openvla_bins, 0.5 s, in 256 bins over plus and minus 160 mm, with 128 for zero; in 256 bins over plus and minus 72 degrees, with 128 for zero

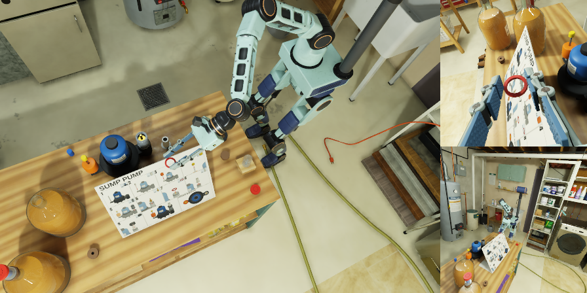R -161 43 1104, -79 57 25, -48 -81 32, 37. Base. Camera 1388, 8 -40 -91

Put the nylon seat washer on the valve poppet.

67 74 169 128 129 131 0 128 128 128
